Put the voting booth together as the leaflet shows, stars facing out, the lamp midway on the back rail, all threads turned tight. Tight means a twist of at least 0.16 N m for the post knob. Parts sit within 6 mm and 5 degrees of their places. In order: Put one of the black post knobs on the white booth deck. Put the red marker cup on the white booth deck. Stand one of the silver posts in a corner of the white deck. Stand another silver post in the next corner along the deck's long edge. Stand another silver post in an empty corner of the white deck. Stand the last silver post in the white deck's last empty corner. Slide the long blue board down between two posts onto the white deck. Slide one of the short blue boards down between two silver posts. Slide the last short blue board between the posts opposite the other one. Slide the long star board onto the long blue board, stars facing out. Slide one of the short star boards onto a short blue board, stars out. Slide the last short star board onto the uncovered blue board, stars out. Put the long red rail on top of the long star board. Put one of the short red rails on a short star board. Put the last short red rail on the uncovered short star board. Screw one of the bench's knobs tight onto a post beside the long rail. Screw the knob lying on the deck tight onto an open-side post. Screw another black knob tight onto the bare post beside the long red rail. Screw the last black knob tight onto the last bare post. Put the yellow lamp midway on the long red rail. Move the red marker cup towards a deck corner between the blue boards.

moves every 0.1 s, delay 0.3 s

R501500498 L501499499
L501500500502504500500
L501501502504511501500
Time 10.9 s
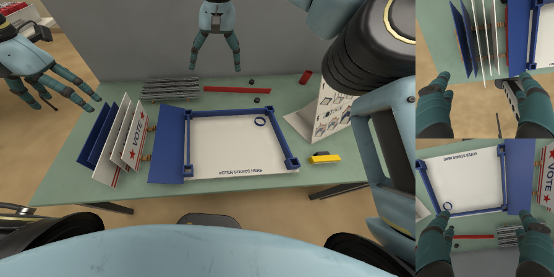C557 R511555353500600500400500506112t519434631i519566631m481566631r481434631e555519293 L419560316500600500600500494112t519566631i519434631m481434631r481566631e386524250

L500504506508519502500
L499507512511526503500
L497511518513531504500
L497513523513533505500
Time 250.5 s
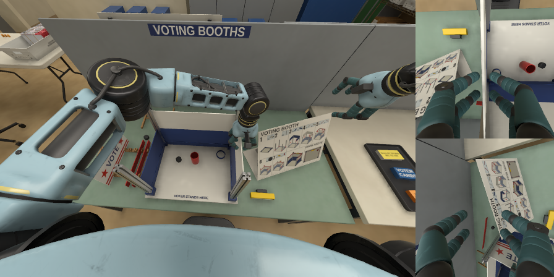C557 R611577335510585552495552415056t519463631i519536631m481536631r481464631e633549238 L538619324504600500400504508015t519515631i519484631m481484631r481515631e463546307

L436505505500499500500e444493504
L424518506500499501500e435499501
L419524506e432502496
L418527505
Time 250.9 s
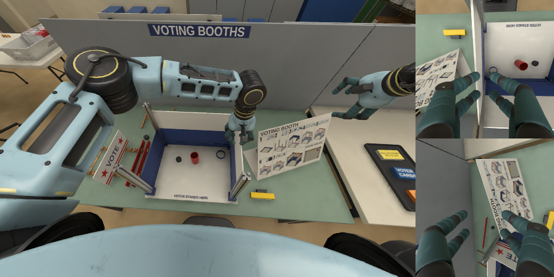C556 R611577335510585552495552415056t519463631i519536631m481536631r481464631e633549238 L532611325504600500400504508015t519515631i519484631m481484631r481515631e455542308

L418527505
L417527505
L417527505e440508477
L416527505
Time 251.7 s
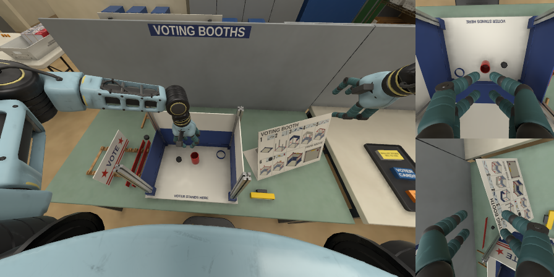C557 R612577335510585552495552415056t519463631i519536631m481536631r481464631e634549238 L482626329504600500400504507015t519515631i519484631m481484631r481515631e414544300

L416521506e466508464
L416520506e468512462
L416519506e473513464
L415518505500499501500
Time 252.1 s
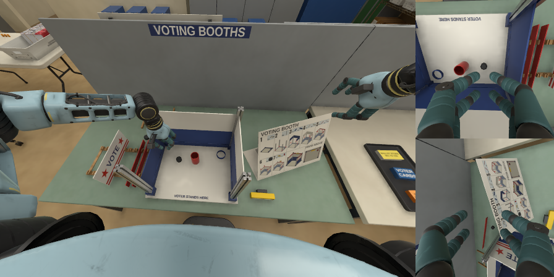C556 R612577335510585552495552415056t519463631i519536631m481536631r481464631e634549238 L456634331503600500400503507015t519515631i519484631m481484631r481515631e398548288

L415516505
L415515505
L415514506
L415514506
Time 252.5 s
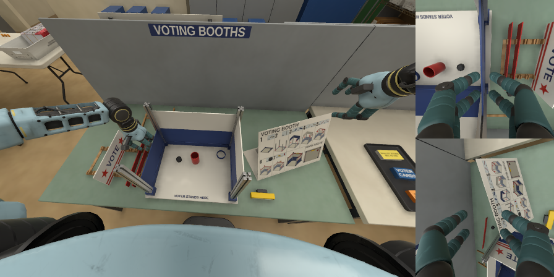C556 R612577335510585552495552415056t519463631i519536631m481536631r481464631e634549238 L433639333503600500400503507015t519515631i519484631m481484631r481515631e389552276

L416513506
L422514505
L431514504e505506510
L446517503
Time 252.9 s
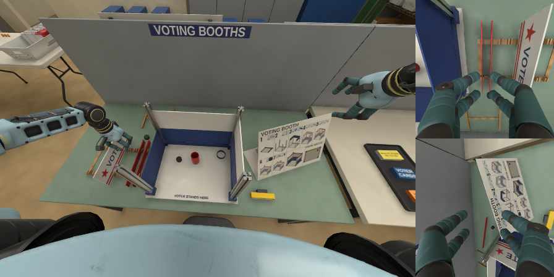C556 R612577335510585552495552415056t519463631i519536631m481536631r481464631e634549238 L406644335503600500400503506015t519515631i519484631m481484631r481515631e385554269

L462518503
L478513502
hold
L497502500
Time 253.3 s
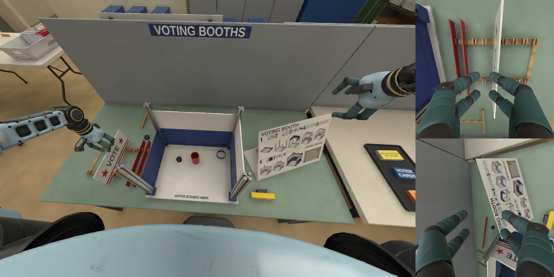C556 R612577335510585552495552415056t519463631i519536631m481536631r481464631e634549238 L379650337504600499400504506015t519515631i519484631m481484631r481515631e386557271

hold
L501500499500500501500
hold
hold
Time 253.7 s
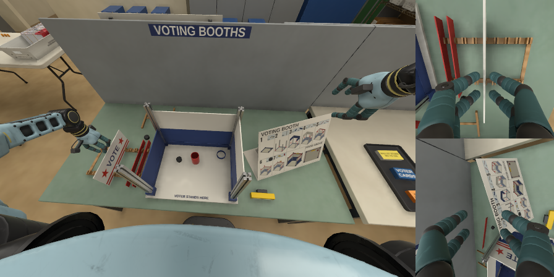C556 R612577335510585552495552415056t519463631i519536631m481536631r481464631e634549238 L374654337503600500400503506015t519515631i519484631m481484631r481515631e388559273

hold
L501507498500500501500
L502515497500500502500
L502521496
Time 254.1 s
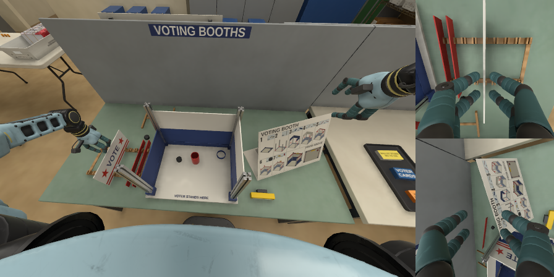C556 R612577335510585552495552415056t519463631i519536631m481536631r481464631e634549238 L374654337502600500400502506015t519515631i519484631m481484631r481515631e388559273

L501522497
L501519498
L500514499
L501508499
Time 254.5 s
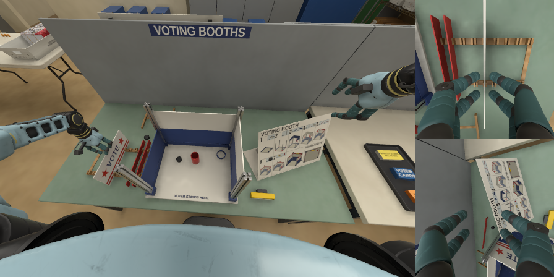C556 R612577335510585552495552415056t519463631i519536631m481536631r481464631e634549238 L374658337501600500400501506015t519515631i519484631m481484631r481515631e388560275

L500504499
hold
hold
hold
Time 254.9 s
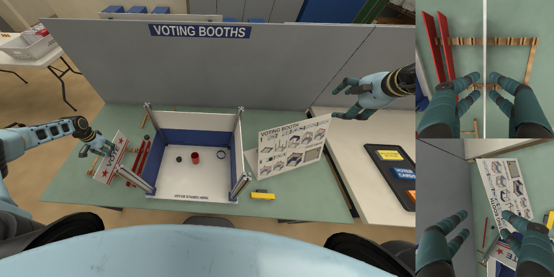C556 R612577335510585552495552415056t519463631i519536631m481536631r481464631e634549238 L374663336500600499400500506015t519515631i519484631m481484631r481515631e390563277

hold
hold
L502499499
hold
L502499499
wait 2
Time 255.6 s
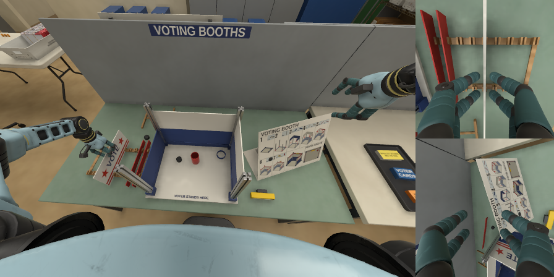C556 R612577335510585552495552415056t519463631i519536631m481536631r481464631e634549238 L374664337500600500400500506015t519515631i519484631m481484631r481515631e390563277

hold
Lt500496500i500505500m500505500r500495500
hold
Lt500496500r500495500
Lt500496500i500505500m500505500r500495500
Lt500496500i500505500m500505500r500495500
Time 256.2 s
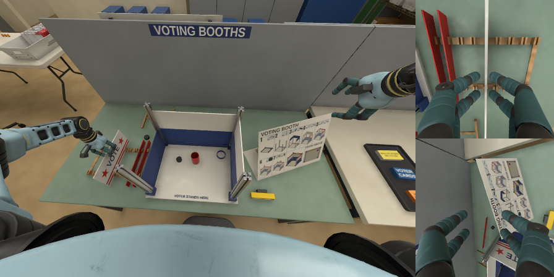C556 R612577335510585552495552415056t519463631i519536631m481536631r481464631e634549238 L375664337500600500400500506015t519515631i519484631m481484631r481515631e390563277

Lt500496500r500495500
Lt500495500i500501500m500500501r500499500
Lt500495498i500509496m500509496r500491496
Lt500485491i500525485m500525485r500475485
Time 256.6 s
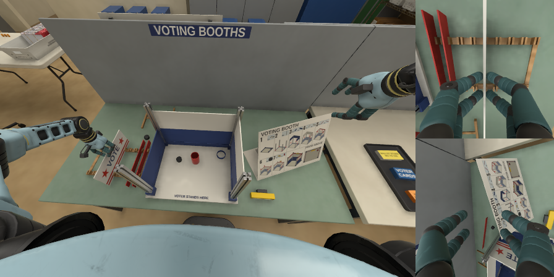C556 R612577335510585552495552415056t519463631i519536631m481536631r481464631e634549238 L375664337500600500400500506003t519509631i519491631m481491631r481509631e390563277

Lt500477484i500537472m500537472r500464473
Lt500475483i500538469m500538469r500462469
Lt500476484i500537470m500537470r500463470
L500490499i500537471
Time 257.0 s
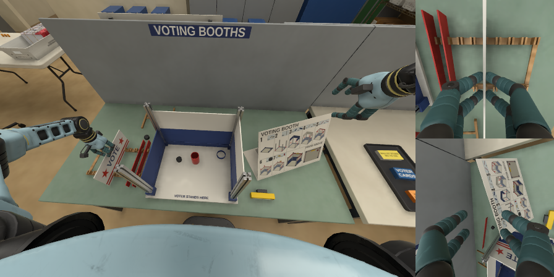C556 R612577335510585552495552415056t519463631i519536631m481536631r481464631e634549238 L375664337500600500400500506000t519507630i519492631m481493631r481507631e390563277

L500475499501499501500
L499459499501498501500t500477485
L500450498501496500500
L502446498500489500500
L507448498500478500500
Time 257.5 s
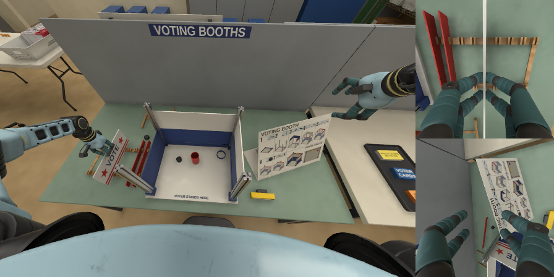C557 R612577335510585552495552415056t519463631i519536631m481536631r481464631e634549238 L375662337500600500400500506000t519506629i519493630m481493630r481506630e389562275

L513451499500468499500e491485483
L519453499501462499500e492488485
L523454499500460499500e494490486
L526455498500459499500e496493488
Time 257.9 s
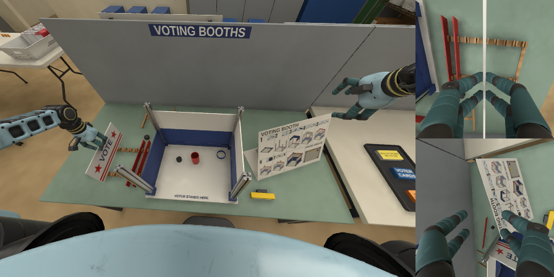C556 R612577335510585552495552415056t519463631i519536631m481536631r481464631e634549238 L375645337499600501400499496000t519506630i519493630m481493630r481506630e385556268

L528455498500459499500e497495490
L530455498500459499500e498495492
L531455498500459499500e498495494
L532455498501459498500e500495497
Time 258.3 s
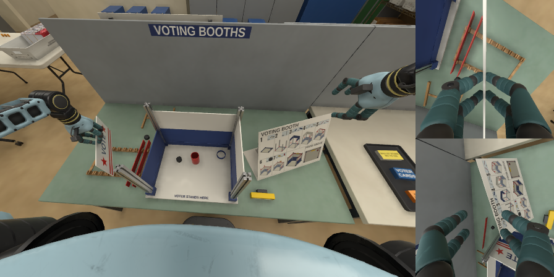C556 R612577335510585552495552415056t519463631i519536631m481536631r481464631e634549238 L381631337499600502411500455000t519506629i519493630m481493630r481506630e382552262

L532455497501459498500e501493499
L533455496500459498500
L533454496500459498500
L533455496500459498500
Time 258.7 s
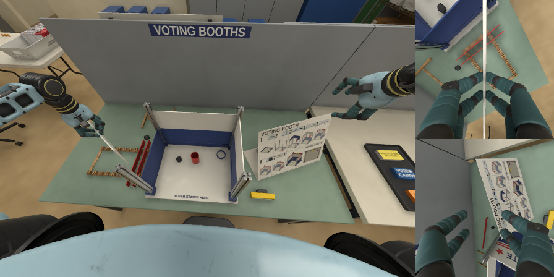C556 R612577335510585552495552415056t519463631i519536631m481536631r481464631e634549238 L391616337500600503439502421000t519506629i519493630m481493630r481506630e382551259

L533455496500459498500
L533455496500459498500
L533455495500459498500
L533456495501459498500
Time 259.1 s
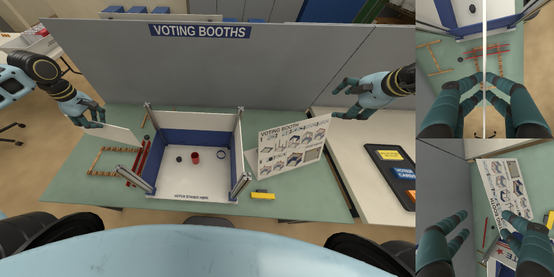C556 R612577335510585552495552415056t519463631i519536631m481536631r481464631e634549238 L401602336500600504480504402000t519506629i519493630m481493630r481506630e382549259

L533457494501460498500
L532458494501460498500
L531459494500460498500e508481513
L530461494501459498500
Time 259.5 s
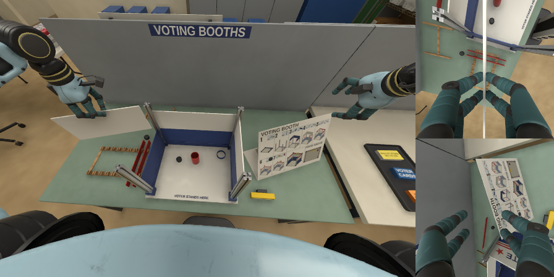C556 R612577335510585552495552415056t519463631i519536631m481536631r481464631e634549238 L411588335500600505526504403000t519506629i519493630m481493630r481506630e383545262

L529463494501459497500
L528466494501459497500
L526471494501460497500
L524477494501460497500
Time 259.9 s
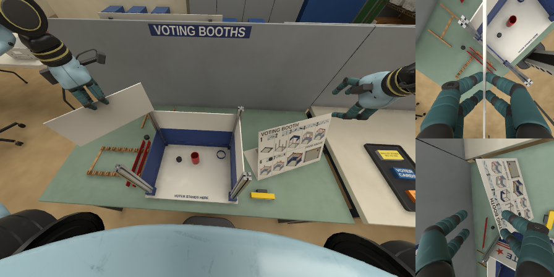C556 R612577335510585552495552415056t519463631i519536631m481536631r481464631e634549238 L420576334500600506561504421000t519506629i519493630m481493630r481506630e385540266

L520488494501462497500
L515500495501465497500
L509513496501473498500
L504524498500483498500e498504498
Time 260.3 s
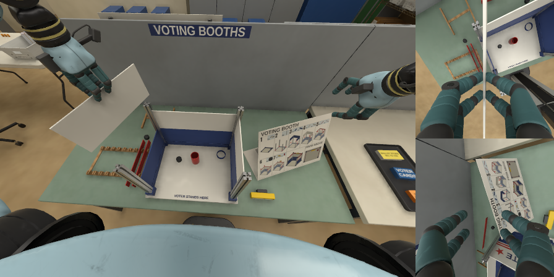C556 R612577335510585552495552415056t519463631i519536631m481536631r481464631e634549238 L430565332500600507592503460000t519506629i519493630m481493630r481506630e387535270

L501525498500492499500
hold
L500507498
hold
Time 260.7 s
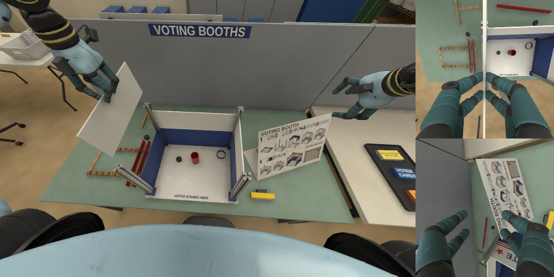C556 R612577335510585552495552415056t519463631i519536631m481536631r481464631e634549238 L434566331500600508600501491000t519506629i519493630m481493630r481506630e388535270

hold
hold
L499505498501501501500t500478486i500537470m500538469r500464471
L498511496501501503500
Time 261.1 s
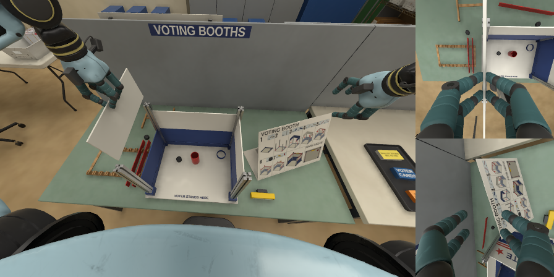C556 R612577335510585552495552415056t519463631i519536631m481536631r481464631e634549238 L434571331500600508600500495000t519506629i519493630m481493630r481506630e387536269

L498515495
L499516495501500502500
L499511495
L500507494
L500502494
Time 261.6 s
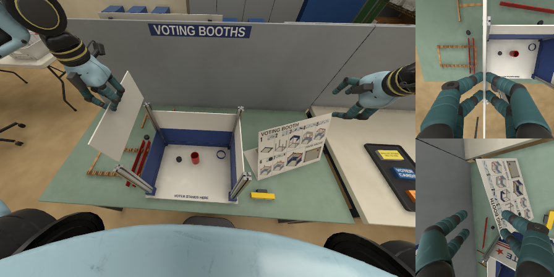C556 R612577335510585552495552415056t519463631i519536631m481536631r481464631e634549238 L434574330498600509600503494000t519506630i519493630m481493630r481506630e387537269

L501500495500499500500
L501499496
L501499497
L501499497500499500500
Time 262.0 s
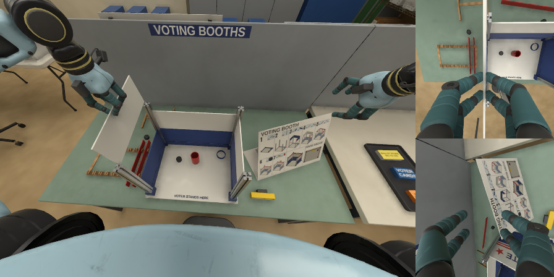C556 R612577335510585552495552415056t519463631i519536631m481536631r481464631e634549238 L434577329497600509600503494000t519506630i519493630m481493630r481506630e386538268

L501499497
L501499497500499500500
L500500497
L499500496
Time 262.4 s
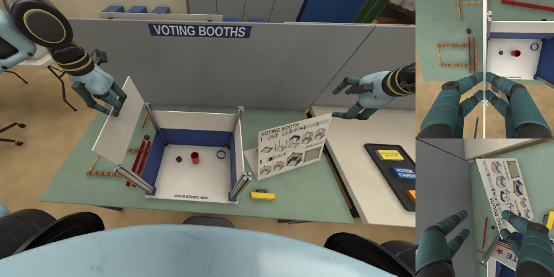C556 R612577335510585552495552415056t519463631i519536631m481536631r481464631e634549238 L434577328497600509600503495000t519506630i519493630m481493630r481506630e386539268

L498500496500501500500
L498501496499501500500
L499502497497501500500
L500505499496500500500
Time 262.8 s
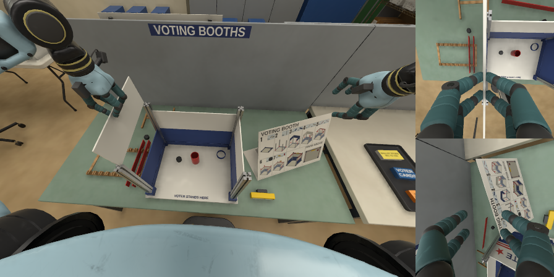C556 R612577335510585552495552415056t519463631i519536631m481536631r481464631e634549238 L435577328497600509600503496000t519506630i519493630m481493630r481506630e386539267

L500506502495500500500
L500507504495500500500
L500507505495500500500
L500505505
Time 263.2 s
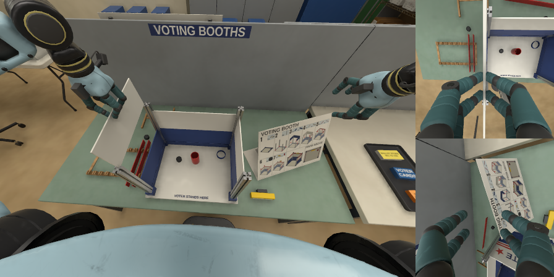C556 R612577335510585552495552415056t519463631i519536631m481536631r481464631e634549238 L434578327497600507600503495000t519506630i519493630m481493630r481506630e386539268

L500502505
L501500504
L501499502500501500500
L502499501
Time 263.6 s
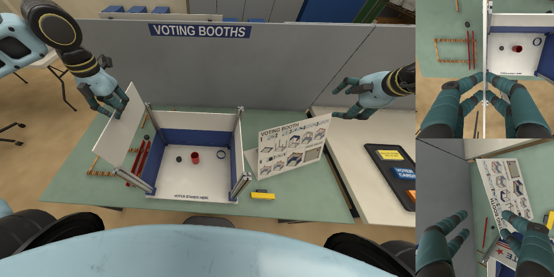C556 R612577335510585552495552415056t519463631i519536631m481536631r481464631e634549238 L434581329497600501600503495000t519506630i519493630m481493630r481506630e387538270

L502499500500502500500
L502499500
hold
L501499500500501500500
